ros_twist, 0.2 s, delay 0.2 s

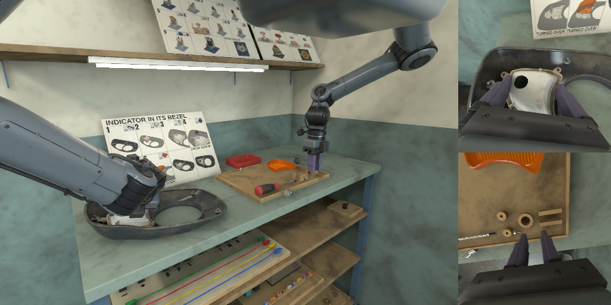R 310 -417 903, 0 0 -100, 3 -100 0, 28. L 412 249 900, 76 2 -65, -16 -96 -21, 89. Base. Camera -224 364 1217, 79 -55 -26, -58 -82 -2

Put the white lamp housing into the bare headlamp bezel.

right_twist: {linear: {x: 0.000, y: 0.018, z: 0.001}, angular: {x: 0.01, y: 0.01, z: 1.02}}
right_gripper: {position: 0.011}
left_twist: {linear: {x: -0.001, y: -0.002, z: 0.000}, angular: {x: 0.00, y: 0.00, z: 0.04}}
left_gripper: {position: 0.094}
cmd_vel: {linear: {x: 0.000, y: 0.000}, angular: {z: 0.00}}
